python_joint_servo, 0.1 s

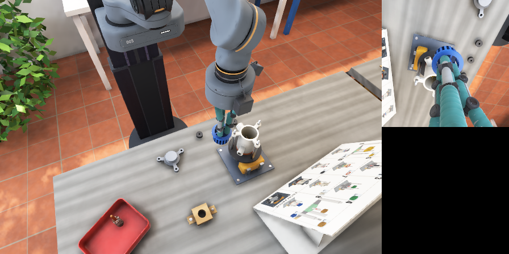R joints -25 18 34 94 -17 61 21, 593 111 1069, 0 -1 -100, -50 -86 1, 8. Torso joints 884. Base. Camera 894 -88 1581, -55 20 -81, 39 92 -4
arm.servo_j([-0.436, 0.315, 0.587, 1.649, -0.295, 1.057, 0.370])
arm.gripper.move(0.008)
torso.move(0.884)
base.move(0.000, 0.000, 0.000)

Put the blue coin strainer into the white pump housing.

arm.servo_j([-0.490, 0.265, 0.613, 1.562, -0.317, 1.135, 0.448])
arm.gripper.move(0.000)
